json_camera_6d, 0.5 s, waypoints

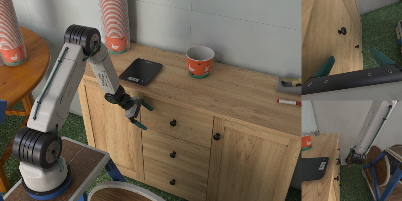R -17 91 1897, 71 56 44, -25 77 -58, 110. Camera 1948, -3 -78 -62
{"arm": {"position": [-0.017, 0.091, 1.897], "rotation": [0.662, -0.301, -0.686, -0.252, 0.773, -0.582], "gripper": 0.110}}

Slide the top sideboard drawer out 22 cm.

{"arm": {"position": [0.075, 0.125, 1.876], "rotation": [0.664, -0.305, -0.683, -0.244, 0.775, -0.583], "gripper": 0.110}}
